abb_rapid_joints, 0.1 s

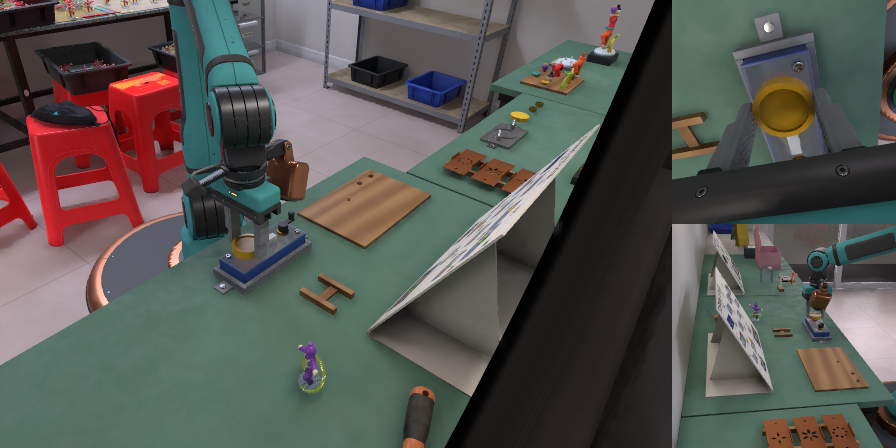R joints 50 -14 125 0 68 -121, 340 -329 63, 0 0 -100, -95 32 0, 51. Camera 668 -917 570, -24 79 -57, 94 33 6
MoveAbsJ [49.8,-13.7,125.4,0.1,68.2,-121.3], vmax, fine, tool0;
g_MoveTo 51.0;

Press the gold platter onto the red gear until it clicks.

MoveAbsJ [49.8,-13.6,125.4,0.1,68.2,-121.4], vmax, fine, tool0;
g_MoveTo 41.1;
